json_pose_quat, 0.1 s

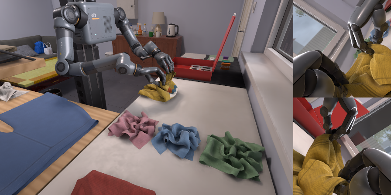R 625 -117 855, 56 20 -81, 46 74 50, 0, tips 17 44 120, 25 59 124, 6 61 125, -13 55 121. L 608 19 884, 58 -5 -82, -65 58 -49, 0, tips 16 -47 120, 25 -60 125, 6 -59 124, -13 -54 121. Base. Camera 983 -844 1199, -46 75 -47, 85 52 0
{"right": {"position": [0.625, -0.117, 0.855], "rotation": [0.245, 0.306, 0.900, 0.192], "gripper": 0.000, "thumb": [0.017, 0.044, 0.120], "index": [0.025, 0.059, 0.124], "middle": [0.006, 0.061, 0.125], "ring": [-0.013, 0.055, 0.121]}, "left": {"position": [0.608, 0.019, 0.884], "rotation": [0.258, -0.430, 0.850, -0.160], "gripper": 0.000, "thumb": [0.016, -0.047, 0.120], "index": [0.025, -0.060, 0.125], "middle": [0.006, -0.059, 0.124], "ring": [-0.013, -0.054, 0.121]}, "base": [0.000, 0.000, 0.000]}

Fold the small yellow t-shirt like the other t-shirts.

{"right": {"position": [0.627, -0.117, 0.853], "rotation": [0.243, 0.306, 0.900, 0.192], "thumb": [0.021, 0.070, 0.106], "index": [0.023, 0.040, 0.116], "middle": [0.006, 0.051, 0.120], "ring": [-0.013, 0.056, 0.121]}, "left": {"position": [0.610, 0.019, 0.882], "rotation": [0.257, -0.430, 0.851, -0.159], "thumb": [0.022, -0.072, 0.106], "index": [0.023, -0.039, 0.115], "middle": [0.006, -0.049, 0.120]}, "base": [0.001, 0.000, 0.000]}
